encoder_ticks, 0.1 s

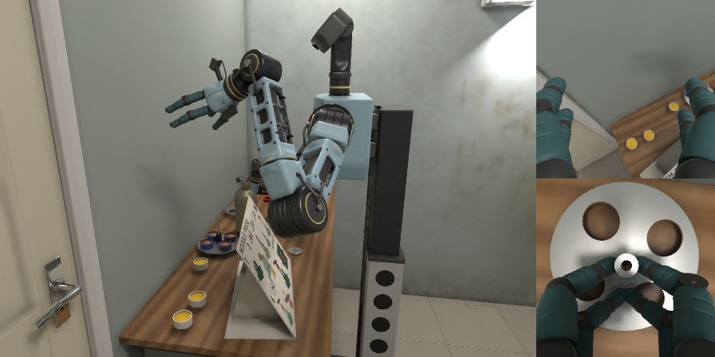R joints 19 34 11 47 41 -62 48, 492 -542 45, 34 4 -94, 11 -99 0, 12, tips 19 -14 130, 19 15 131, -19 5 129, -19 -5 129. L joints 14 57 43 142 86 -96 98, 396 300 583, 81 -31 -50, -44 -89 -16, 112, tips 19 66 131, 19 -66 131, -19 -66 131, -19 66 131. Torso joints 820. Base. Camera 61 1133 684, 18 -94 -28, -98 -18 -1
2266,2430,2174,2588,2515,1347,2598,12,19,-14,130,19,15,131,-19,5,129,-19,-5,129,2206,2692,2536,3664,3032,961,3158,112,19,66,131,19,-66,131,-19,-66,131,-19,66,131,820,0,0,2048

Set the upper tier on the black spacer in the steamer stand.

2152,2452,2217,2792,2532,1252,2665,0,19,7,120,19,-18,111,-19,-24,109,-19,24,109,2205,2690,2539,3665,3032,959,3157,112,19,66,131,19,-66,131,-19,-66,131,-19,66,131,820,0,0,2048
